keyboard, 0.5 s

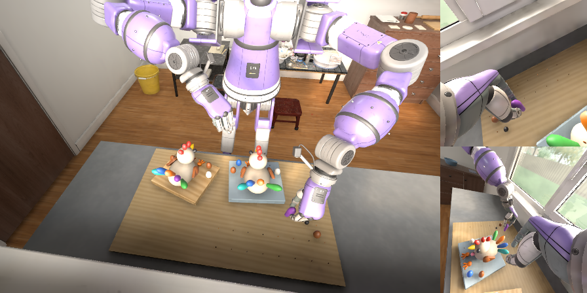R 16 443 511, 20 98 4, 61 -9 -79, 10, tips 15 29 125, 15 65 125, 7 44 74, -10 41 66. L 218 612 326, -17 96 24, 17 -21 96, 8, tips 15 -29 124, 16 -59 125, 7 -44 65, -10 -42 57. Base. Camera 728, 0 72 70, 100 0 0

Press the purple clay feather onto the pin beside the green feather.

L> a24 r28 w47 i15 e3 j11 x8 index 0 1 0 middle 0 -1 -1 ring 0 -1 -1
